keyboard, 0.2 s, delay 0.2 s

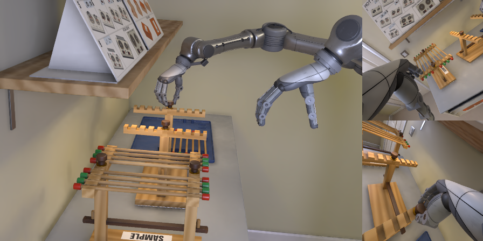R -15 448 1597, 1 100 1, -83 1 -56, 24, tips 15 30 134, 25 71 135, 6 70 135, -11 69 132. L 269 294 950, 0 100 0, 100 0 -6, 104, tips 9 10 133, 25 -112 135, 6 -113 135, -11 -113 131. Base. Camera 755, 2 31 95, 100 -6 0

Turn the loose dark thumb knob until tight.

R> d1 s1 e20 x19 thumb 1 13 -7 index 0 -8 -4 middle 0 -4 -2
